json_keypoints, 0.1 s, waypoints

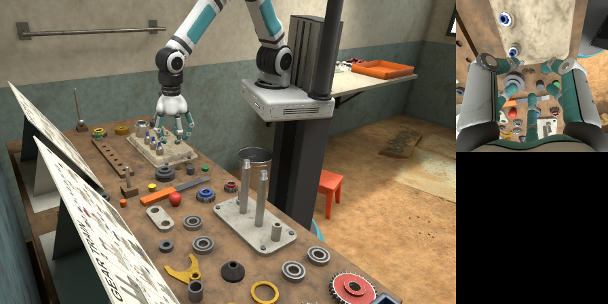R 497 230 111, 0 0 -100, -77 64 0, 63, tips 0 -47 147, 35 -11 147, 21 29 147, -20 28 147, -35 -11 147. Base. Camera 588 1258 572, -24 -86 -45, -97 25 4
{"arm": {"points": [497.0, 230.2, 230.9, 528.7, 203.3, 110.9, 465.0, 255.9, 110.8], "thumb": [0.0, -46.7, 146.7], "index": [35.4, -11.4, 146.8], "middle": [21.3, 29.5, 146.7], "ring": [-20.4, 28.3, 146.7], "little": [-34.8, -11.4, 147.0]}, "base": [0.0, 0.0, 0.000]}

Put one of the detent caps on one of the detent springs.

{"arm": {"points": [480.3, 254.4, 219.4, 506.2, 234.4, 99.4, 454.5, 274.3, 99.4], "thumb": [0.0, -32.3, 146.5], "index": [28.8, -9.7, 146.6], "middle": [17.1, 23.5, 146.5], "ring": [-16.4, 22.9, 146.4], "little": [-27.6, -8.9, 146.7]}}
